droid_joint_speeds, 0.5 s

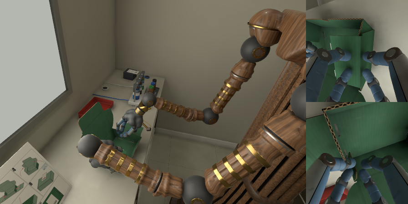R joints 2 7 -16 105 5 -80 -11, 702 -85 75, 48 18 -86, 77 38 51, 19, tips 0 -18 176, 19 6 177, -2 21 178, -21 -5 177. L joints 25 30 -35 80 48 -102 -36, 707 127 96, -8 -50 -86, -61 71 -36, 41, tips 0 31 179, 32 0 180, 0 -30 179, -31 1 179. Torso joints 529. Base. Camera 501 673 846, 4 -83 -56, -98 -13 12

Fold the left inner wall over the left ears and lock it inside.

[0.20, 0.04, 0.20, 0.10, 0.81, -0.24, -0.37, 0.74, 0.000, -0.017, 0.004, 0.015, -0.005, 0.002, 0.002, 0.011, 0.001, -0.011, 0.005, 0.002, 0.00, 0.00, 0.00, -0.01, 0.00, 0.00, 0.00, 0.79, 0.000, 0.000, 0.000, 0.000, 0.000, 0.000, -0.001, -0.003, 0.000, 0.000, 0.000, 0.000, 0.001, 0.000, 0.000, 0.000]
